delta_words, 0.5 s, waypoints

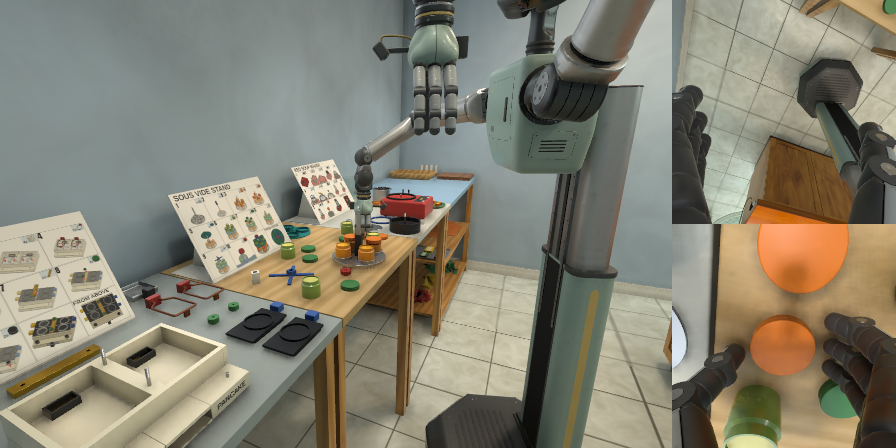R 107 449 1463, -1 100 -1, -14 -1 -99, 67, tips 0 -43 145, 23 42 146, 0 42 147, -23 41 147. L 158 5 635, 0 100 0, 14 0 99, 126, tips 0 76 145, 23 -74 147, 0 -74 147, -23 -74 147. Base. Camera 466, -1 27 96, 100 2 0

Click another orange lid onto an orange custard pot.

R right 1 down 3 tipaway 0 close 17t500505500i500495500m500495500r500495500 L right 0
